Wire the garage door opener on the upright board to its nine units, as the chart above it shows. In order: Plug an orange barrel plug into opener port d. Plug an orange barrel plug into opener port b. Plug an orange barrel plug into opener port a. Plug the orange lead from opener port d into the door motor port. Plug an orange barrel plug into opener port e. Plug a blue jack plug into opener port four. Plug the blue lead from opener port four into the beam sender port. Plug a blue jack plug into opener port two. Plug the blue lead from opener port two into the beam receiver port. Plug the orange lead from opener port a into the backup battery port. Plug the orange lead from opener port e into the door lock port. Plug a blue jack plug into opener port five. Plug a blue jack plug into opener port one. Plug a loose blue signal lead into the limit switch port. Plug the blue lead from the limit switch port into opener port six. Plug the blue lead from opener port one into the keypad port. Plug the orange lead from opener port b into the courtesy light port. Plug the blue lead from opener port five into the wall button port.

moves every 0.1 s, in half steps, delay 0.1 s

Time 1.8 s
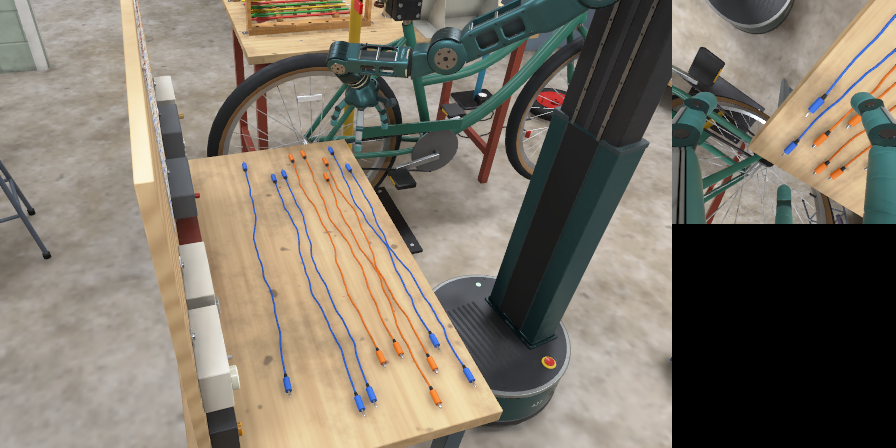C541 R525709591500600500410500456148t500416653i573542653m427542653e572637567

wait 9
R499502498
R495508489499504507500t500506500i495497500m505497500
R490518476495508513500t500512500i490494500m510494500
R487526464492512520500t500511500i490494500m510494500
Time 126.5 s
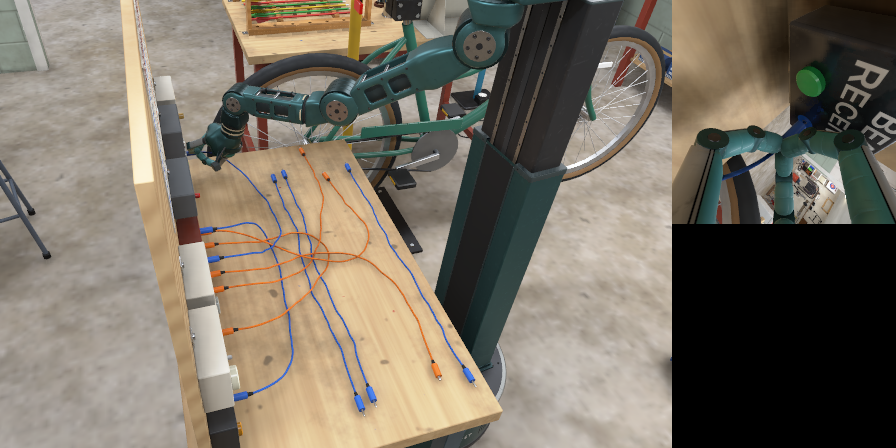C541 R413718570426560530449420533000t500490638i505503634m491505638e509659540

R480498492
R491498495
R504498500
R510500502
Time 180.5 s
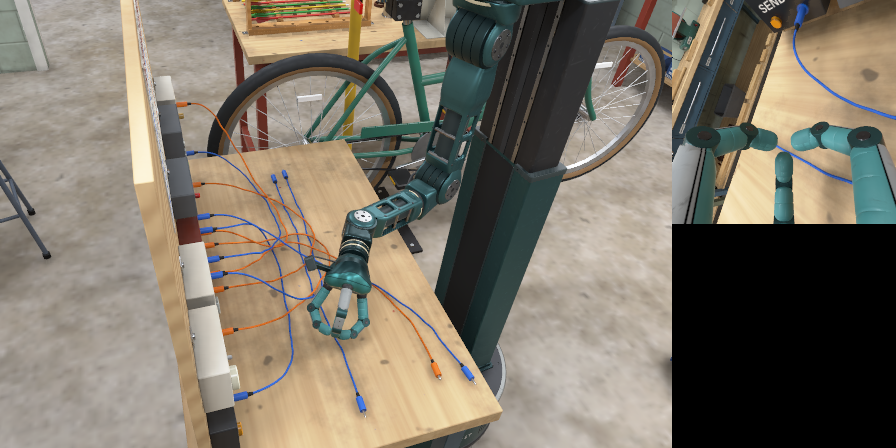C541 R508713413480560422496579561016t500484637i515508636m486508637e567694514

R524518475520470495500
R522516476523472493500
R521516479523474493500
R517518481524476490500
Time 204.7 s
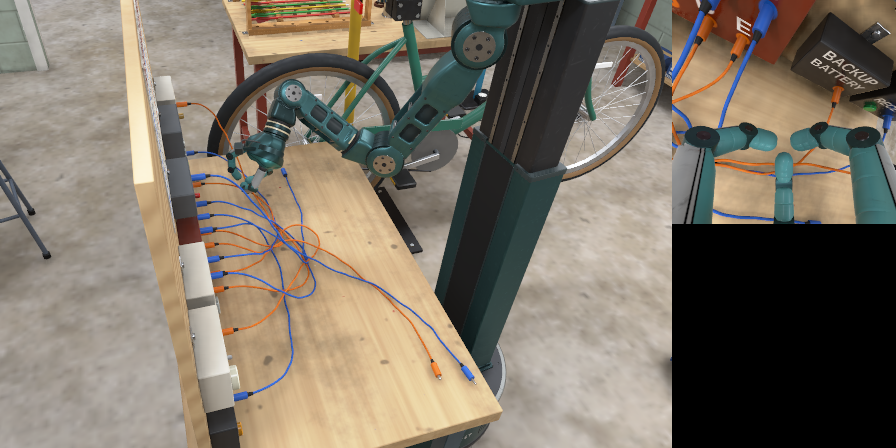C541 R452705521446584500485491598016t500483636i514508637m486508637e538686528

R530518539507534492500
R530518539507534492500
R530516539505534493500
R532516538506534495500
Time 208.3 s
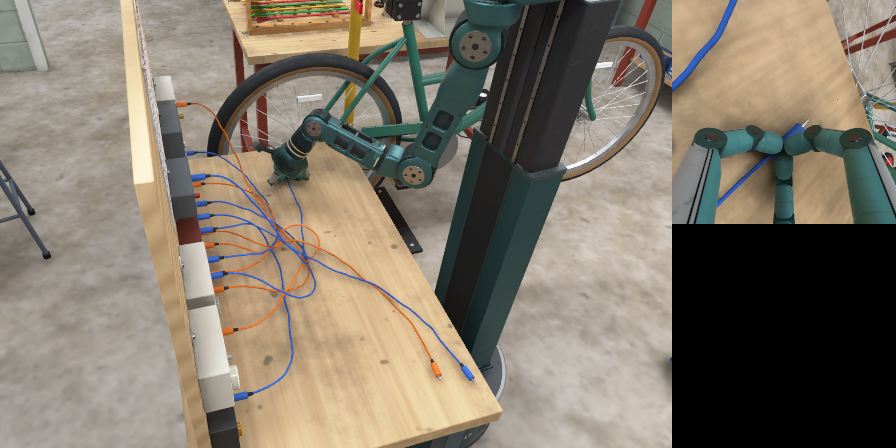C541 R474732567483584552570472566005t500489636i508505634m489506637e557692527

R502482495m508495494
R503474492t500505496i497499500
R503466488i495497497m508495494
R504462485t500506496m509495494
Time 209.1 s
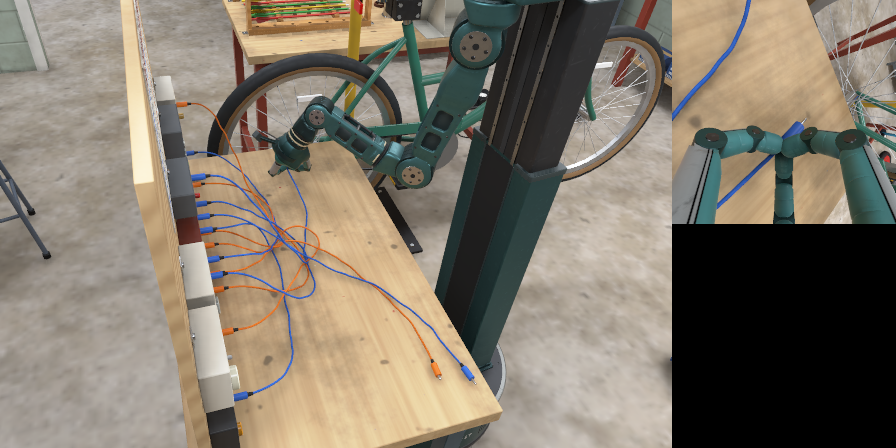C541 R475722563483584552570472566001t500490636i505503634m491505636e556692527

R500500500
hold
R498498501
R495484503506494499500
R488472503513486498500
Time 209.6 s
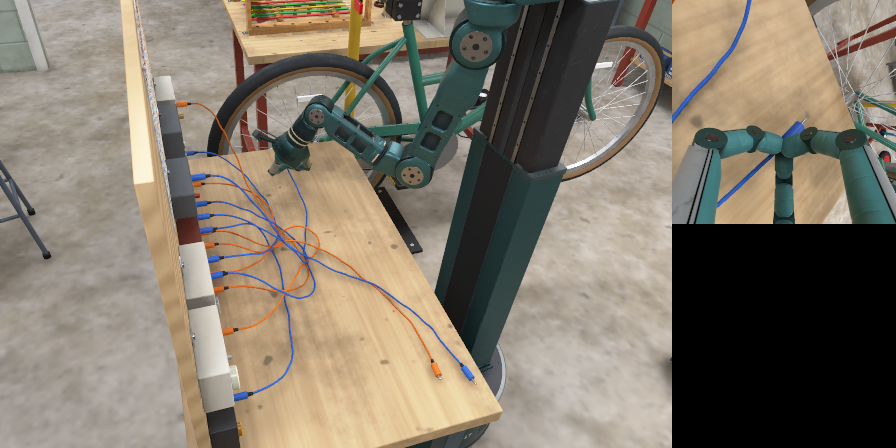C541 R475721563483583553569472566001t500490636i505503634m491505636e556692527

R482466504518480496500
R478464506522478494500
R476466505524474495500
R475466503524474495500
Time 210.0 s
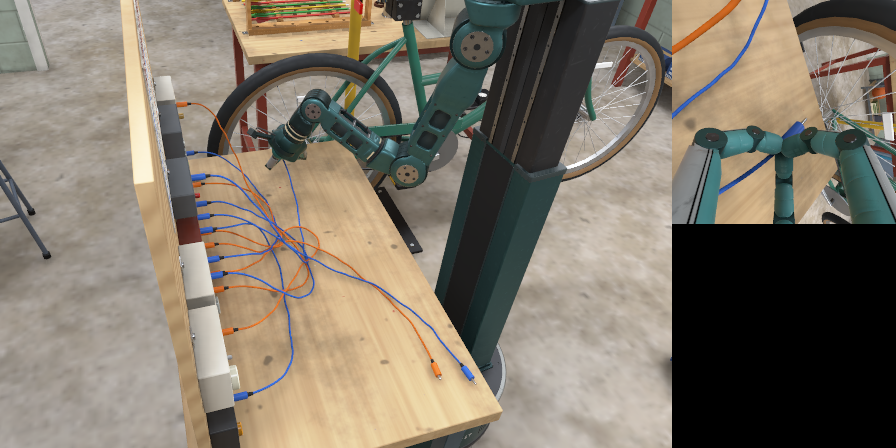C541 R471713565477576561558460571001t500490636i505503634m491505636e552691527

R473468500523474493500
R473468500523474493500
R474468497522474494500
R472470493522474494500
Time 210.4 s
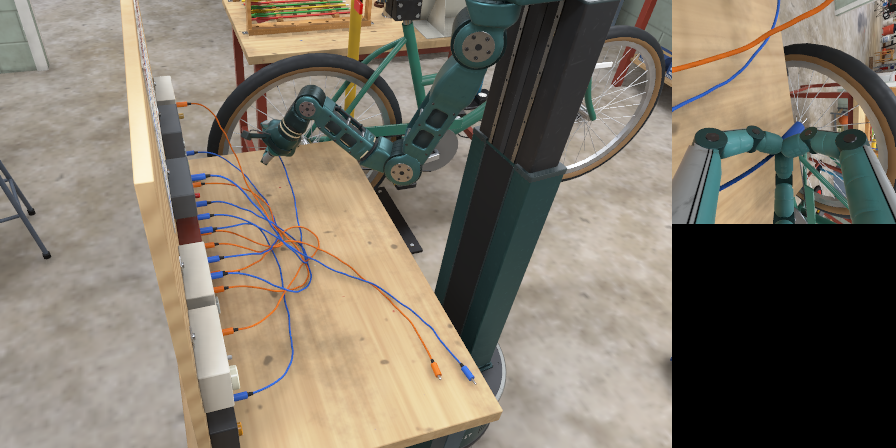C541 R465706565466565568541445573001t500490636i505503634m491505636e548690527

R471470492523472493500
R471470490523472493500
R472472489522474491500
R473472486522474491500
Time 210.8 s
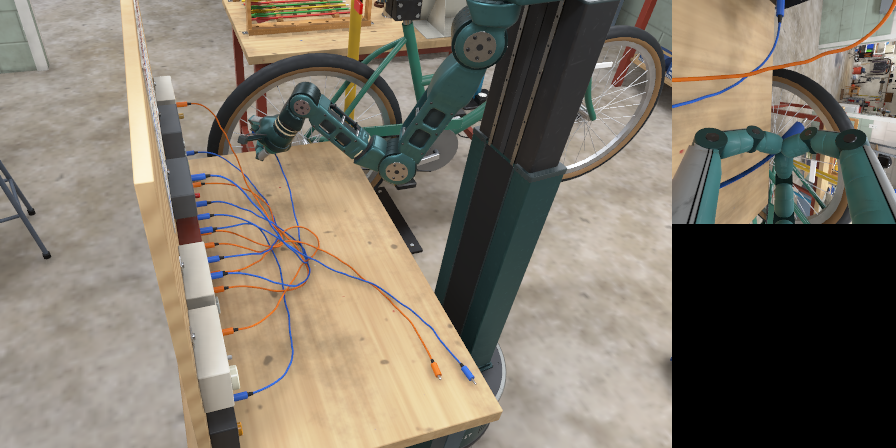C541 R458699563455555570523431568001t500490636i505503634m491505636e545689526

R472472484521472492500
R472472483521472492500
R473474480522474491500
R472476478522474491500
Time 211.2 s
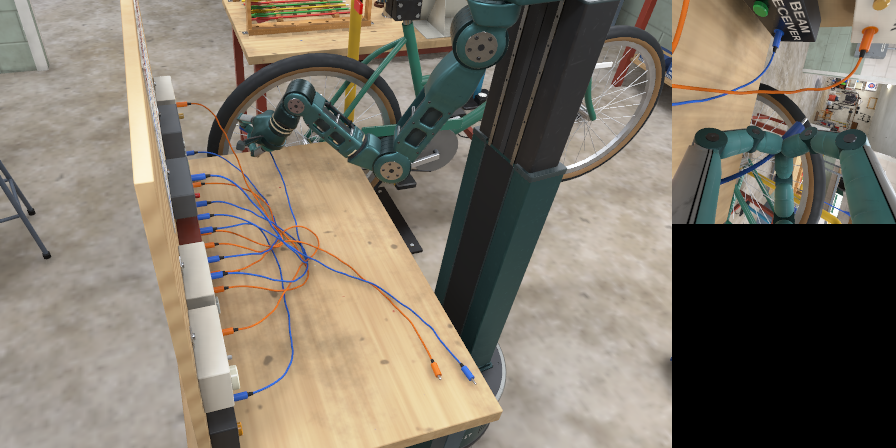C541 R451692559443546568504419559001t500490636i505503634m491505636e541687525

R473476475522472490500
R472474474520472490500
R473478471520474490500
R473480471522474490500
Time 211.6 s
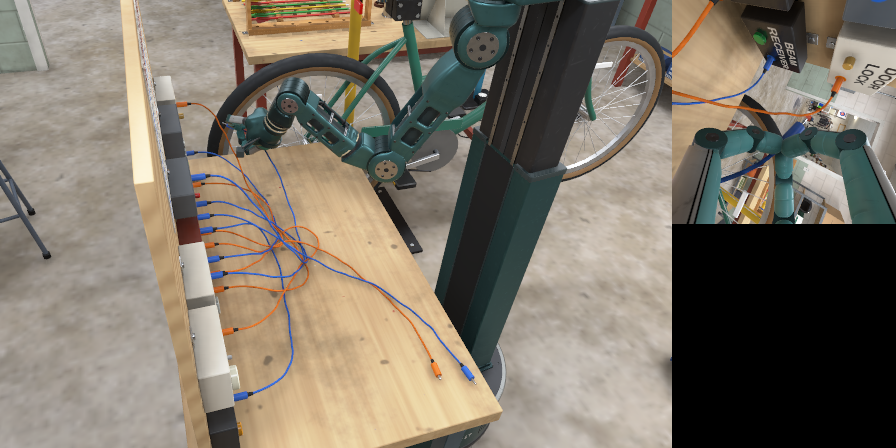C541 R445687553433540562487411544001t500490636i505503634m491505636e537685523

R474480468522472490500
R473482467519472489500
R472482465519474489500
R473486462521474488500
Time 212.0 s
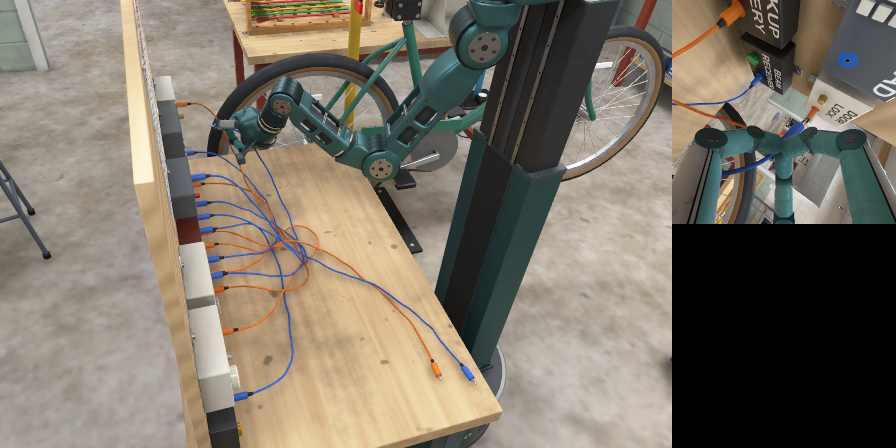C541 R439683546424537553473407525001t500490636i505503634m491505636e533683521

R471488463519474489500
R469492464516476488500
R473496471514482491500
R479500479506490495500
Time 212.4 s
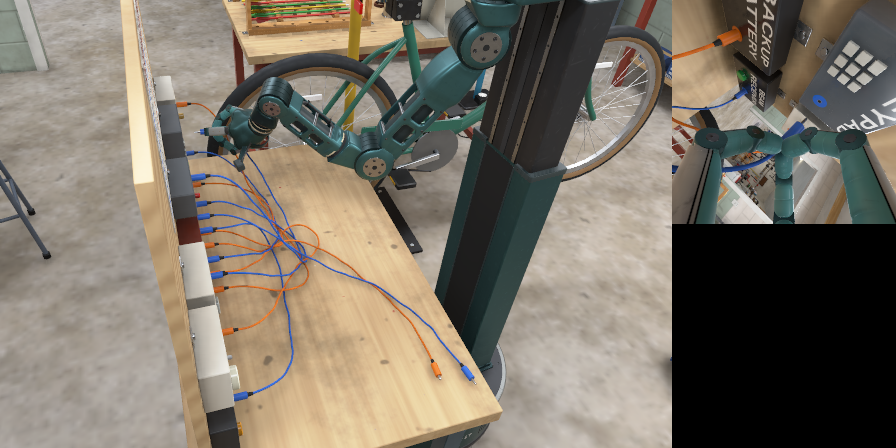C541 R432680537418537543462408506001t500490636i505503634m491505636e528680518

R489500490503496496500
hold
hold
hold
hold
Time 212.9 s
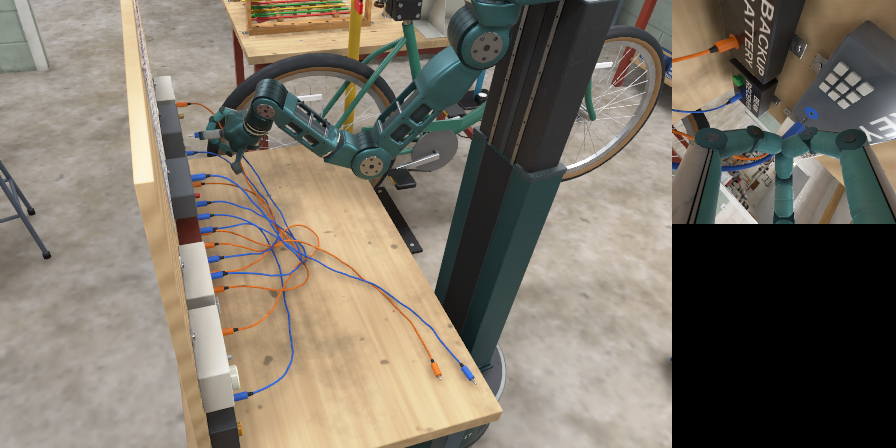C541 R430681535417538542460409502001t500490636i505503634m491505636e526679517

R490500498
R481500498500502500500
R480498501
R487500504
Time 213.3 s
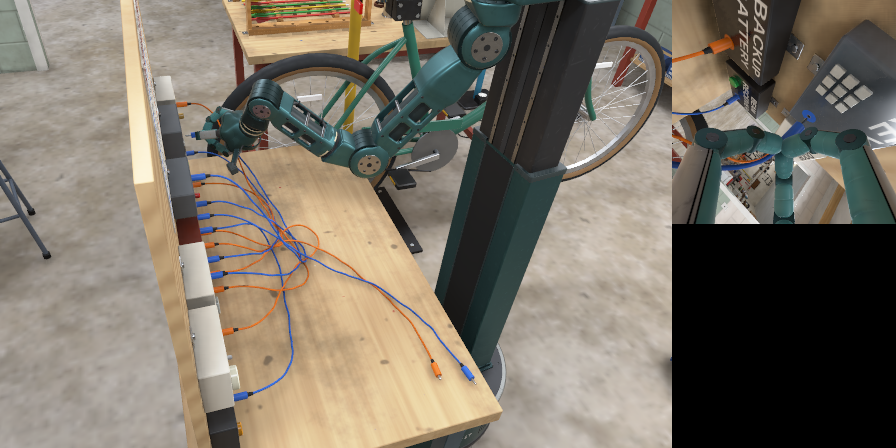C541 R428681535418538543460409503001t500490636i505503634m491505636e524678516

R490500507
R492498506
R491498504
R488498499
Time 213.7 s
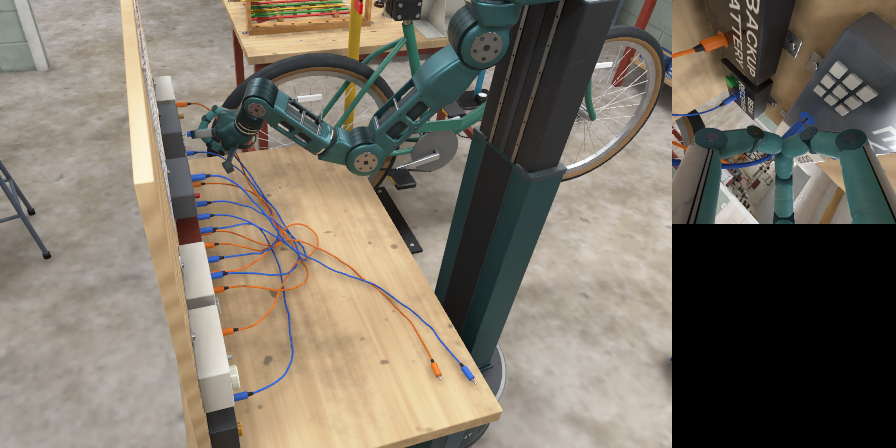C541 R425680536418538542460409503001t500490636i505503633m491505636e523676517

R484500494
R479502488t500508495i494496496m511494492
R475502490t500509494i493496495m512493491
R472498489t500510493i492495494m513492489
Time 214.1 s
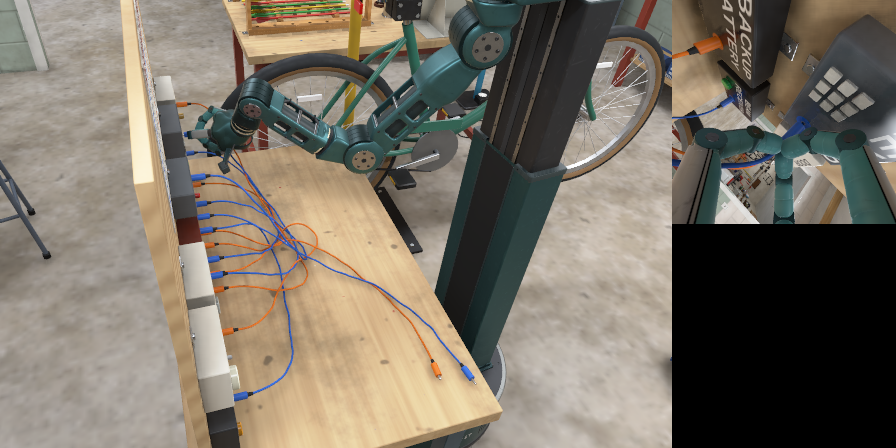C541 R424681535418538543459409503001t500490636i505503633m491505636e521675516

R473500491
hold
R489500496m513492490
R497500499
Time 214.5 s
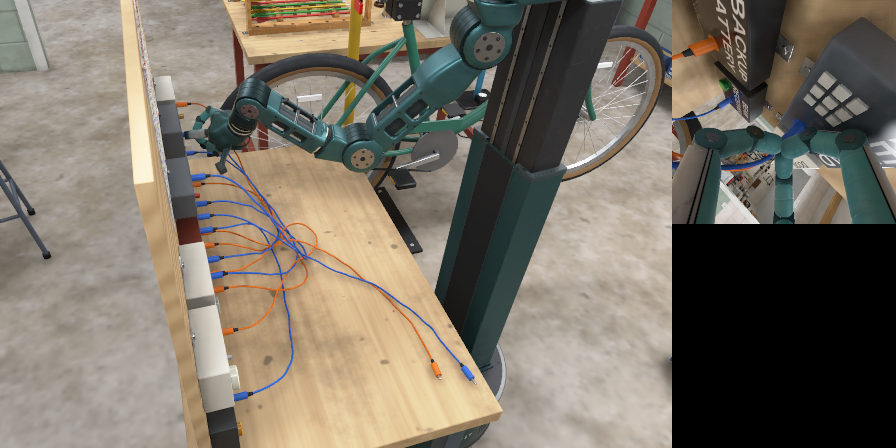C541 R422680535418538543459409503001t500490636i505503633m491505636e519674516

R504502503
R508500503
R508500503
Rt500509494i492495494m512493490
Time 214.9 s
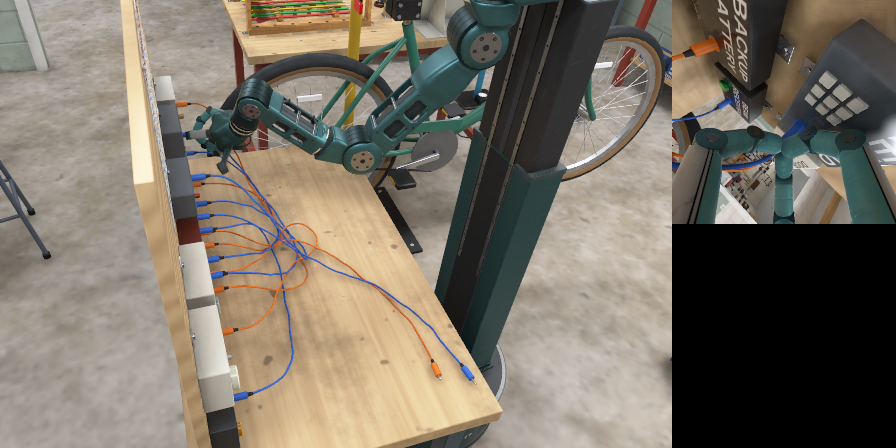C541 R423680535417538542460409503001t500490636i505503633m491505637e521675516

Rt500510493i491495493m513492489
hold
hold
hold
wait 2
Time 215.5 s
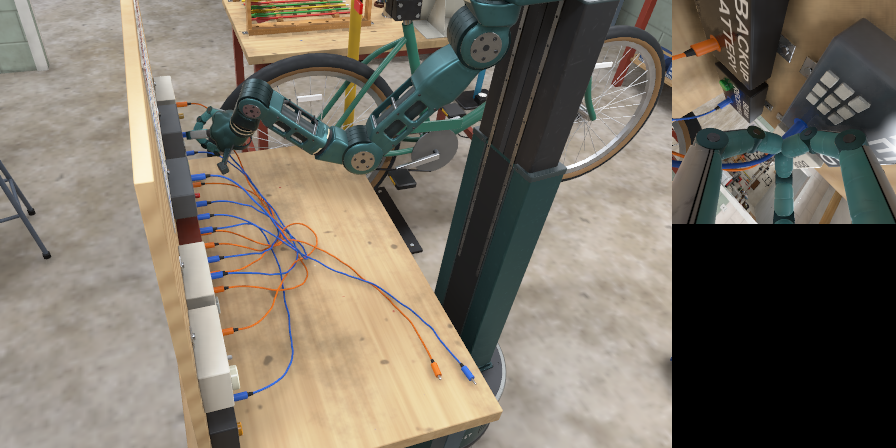C541 R423681535418538542460409503001t500490637i505503634m491505637e521675516

Rt500510493m514492489
Rt500508494i493496495m511494491
Rt500501497i500500499m504498495
Rt500495499i507504502m497502498
Rt500493500i509505502m495503499
Rt500493501m494503501
Rt500497500i504502501
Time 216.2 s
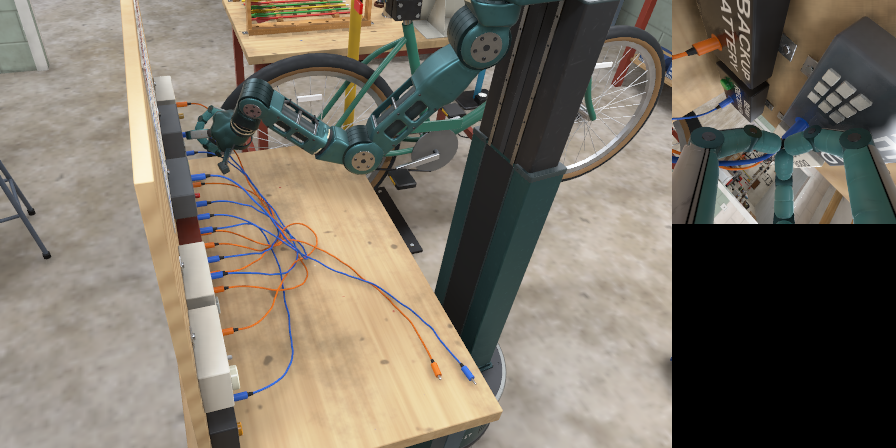C541 R424681535418538543460409503009t500486636i510506635m489506635e521675516

Rm499501501
Rt500501500
hold
hold
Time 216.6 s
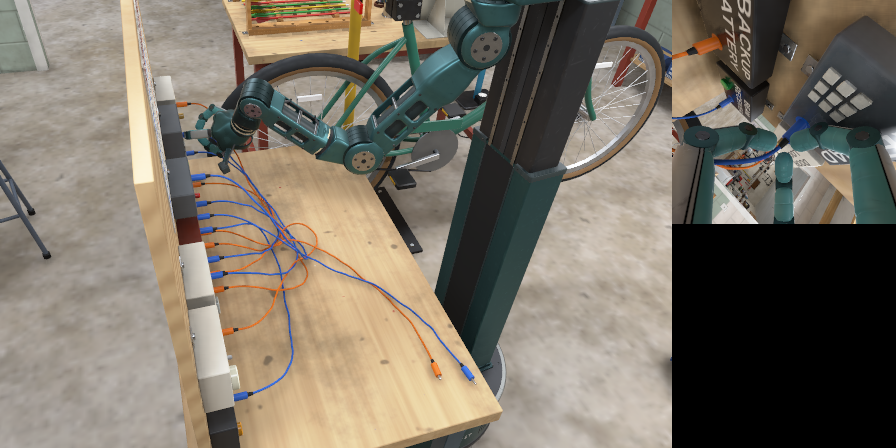C541 R424681535418538543460409503016t500483636i514508636m486508637e521675516

R506494499499500503500
R513490500500500504500
R520488495497500508500
R527486482493500512500
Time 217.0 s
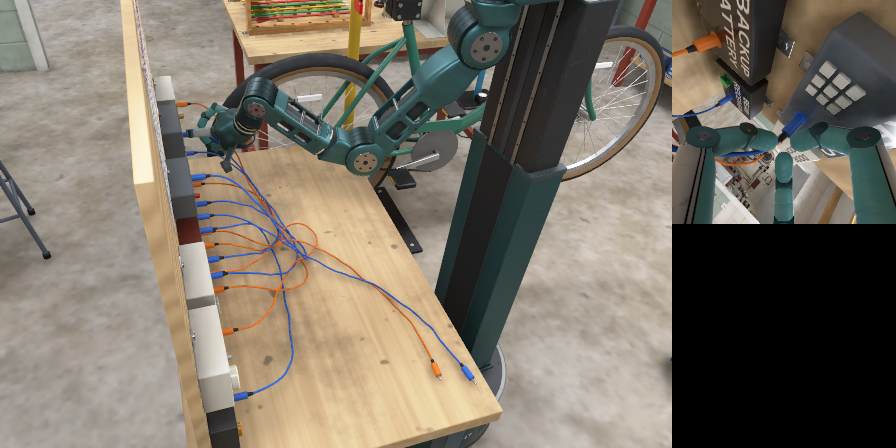C541 R425679535417536542462408503016t500484636i514508636m486508637e522676516

R534486464485500516500
R537490447480500519500
R539496434474500519500
R538500426471500518500
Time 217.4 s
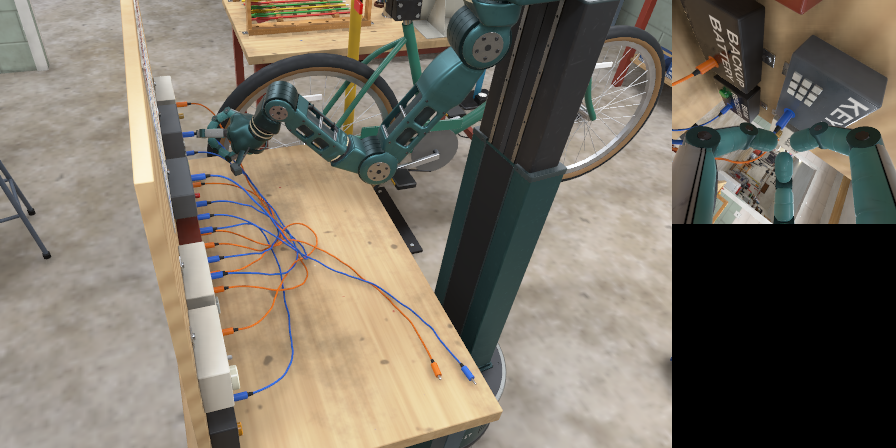C541 R433676526413530538474405515016t500484636i514508636m486508637e529681515

R538506422468500516500
R538510422466500512500
R539514424464498508500
R540516423465498506500
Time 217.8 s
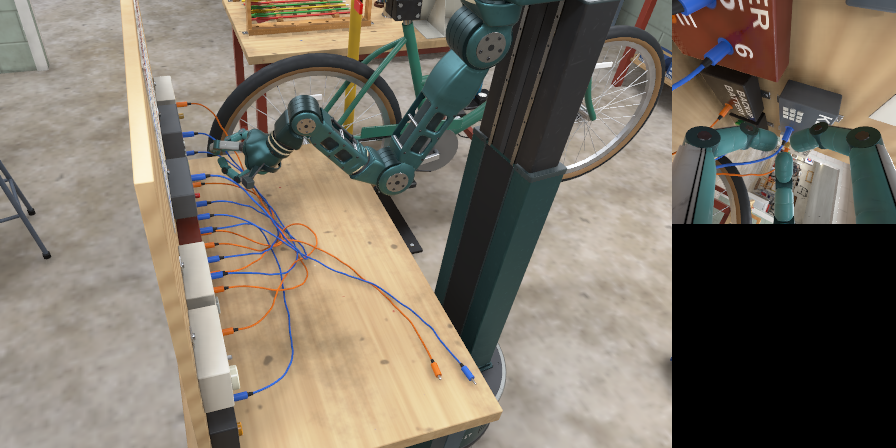C541 R442678509410530531484409539016t500484636i514508636m486508637e539686512

R543518424463498502500
R546520425464498499500
R547522426465498497500
R548524428464498495500
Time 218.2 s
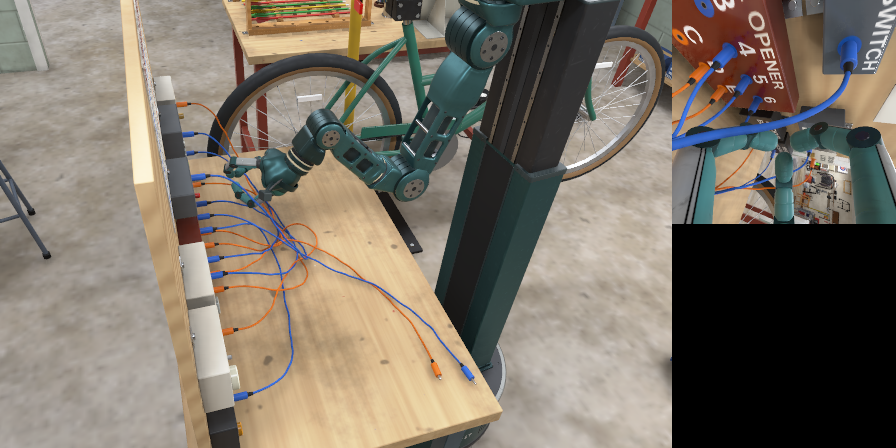C541 R452682492409536521484423562016t500484636i514508636m486508637e547689510

R550524429464498491500
R555526429465496488500
R556526433467496487500
R559526434468496484500
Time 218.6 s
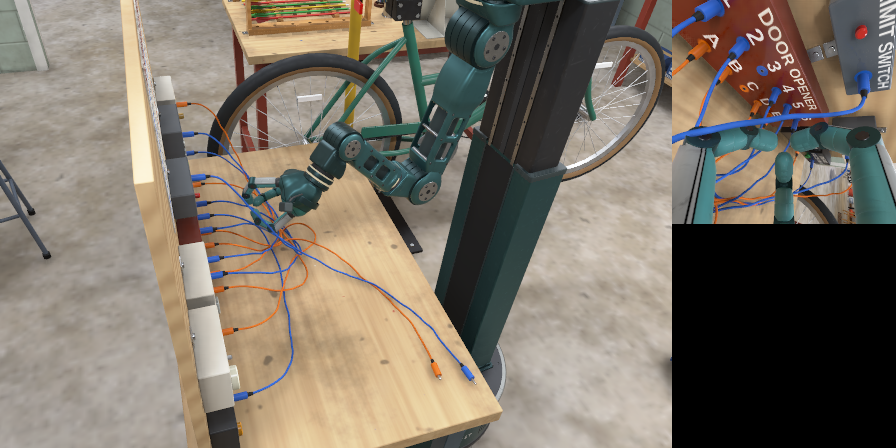C541 R464688476412547509478444580016t500484636i514508636m486508637e555691510

R562528435469496482500
R563528436468496480500
R564526440470496479500
R568524443473496475500
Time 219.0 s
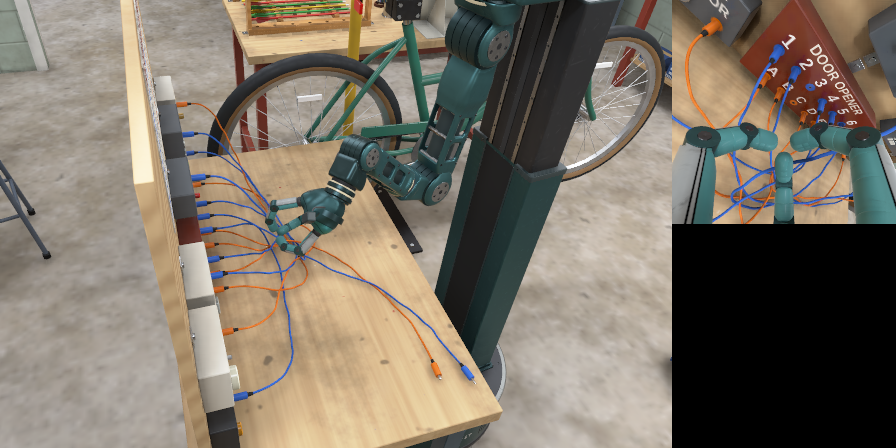C541 R478694461420560494469468590016t500484636i514508636m486508637e561693512

R571526446474496475500
R572526447476496474500
R573524449475494472500
R574522451477494471500
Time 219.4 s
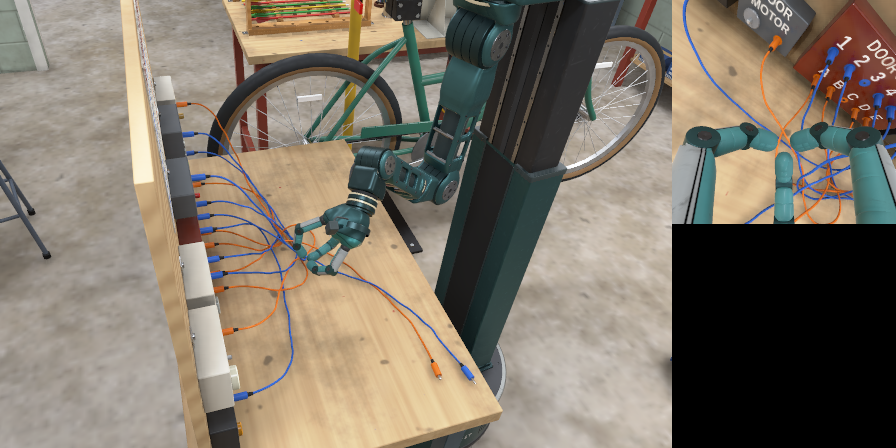C541 R494700449434572480463492593016t500484636i514508636m486508637e566694514

R576522455481494469500
R579522457481494469500
R581522461483494468500
R580520464484494468500
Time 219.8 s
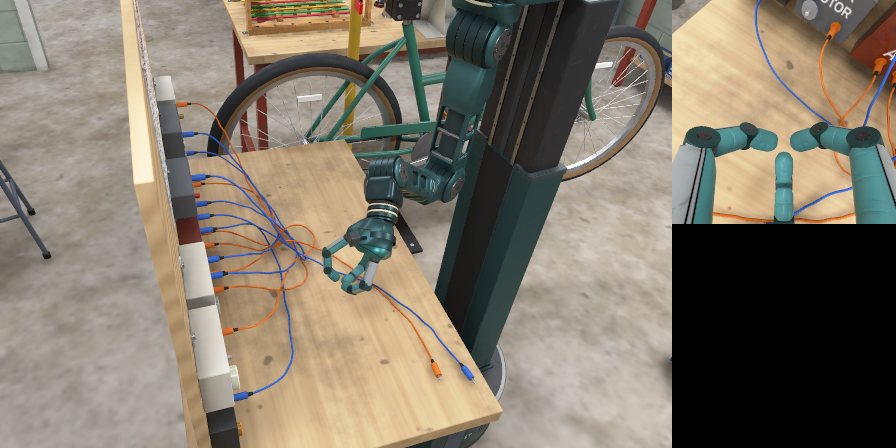C541 R512705439453581466460515591016t500484636i514508636m486508637e570694516

R579520466486494467500
R581518470486494467500
R582518472487494464500
R581518474490494465500
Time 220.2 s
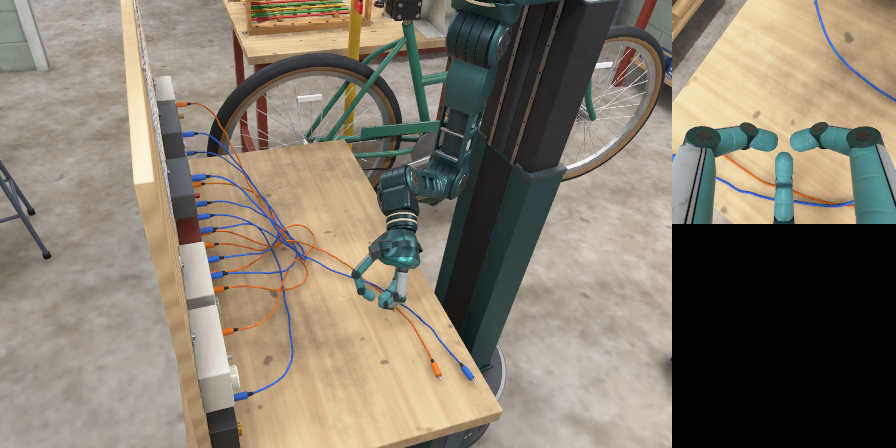C541 R531710432476587456463534587016t500484636i514508636m486508637e574694520

R577520476490494465500
R576524479492494464500
R570530480492494466500
R563538479493494468500
